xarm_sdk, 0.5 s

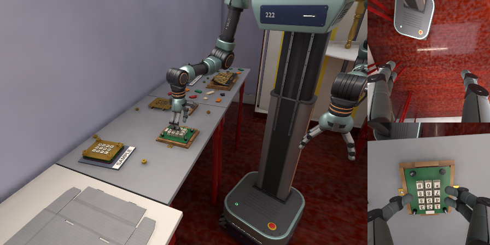R 414 -305 72, 1 1 -100, 95 31 1, 59, tips 0 -39 137, 12 38 138, -12 37 138. L 263 250 115, 0 0 -100, -21 98 0, 126, tips 0 75 145, 12 -74 147, -12 -74 147. Base. Camera 1011 319 621, -60 -60 -53, -68 73 -6
right.set_servo_cartesian([413.7, -304.8, 72.2, 179.5, -0.2, 108.0])
right.set_gripper_position(401)
right.move_thumb(0.0, -38.9, 137.1)
right.move_index(11.5, 37.8, 138.4)
right.move_middle(-11.5, 37.5, 138.3)
left.set_servo_cartesian([262.9, 249.8, 115.2, 179.9, 0.0, -167.8])
left.set_gripper_position(850)
left.move_thumb(0.0, 75.1, 145.4)
left.move_index(11.5, -74.1, 146.5)
left.move_middle(-11.5, -74.1, 146.5)
base.move(0.0, 0.0, 0.0)

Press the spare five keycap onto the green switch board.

right.set_servo_cartesian([448.6, -318.2, 65.8, 175.9, 0.3, 107.9])
right.move_thumb(0.0, -39.0, 137.1)
right.move_index(11.5, 37.7, 138.7)
right.move_middle(-11.5, 37.3, 138.7)
left.set_servo_cartesian([262.6, 250.0, 115.2, 179.9, 0.0, -167.8])
